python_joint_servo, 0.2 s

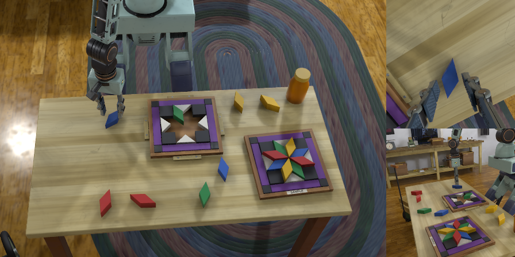R joints 13 31 -9 131 15 19 -20, 359 -126 58, 0 0 -100, -26 -96 0, 45. Torso joints 304. Base. Camera 1348 -12 1334, -57 9 -81, 10 99 4
arm.servo_j([0.219, 0.541, -0.162, 2.294, 0.262, 0.326, -0.341])
arm.gripper.move(0.045)
torso.move(0.304)
base.move(0.000, 0.000, 0.000)

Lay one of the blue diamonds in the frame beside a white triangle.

arm.servo_j([0.227, 0.562, -0.151, 2.292, 0.268, 0.305, -0.346])
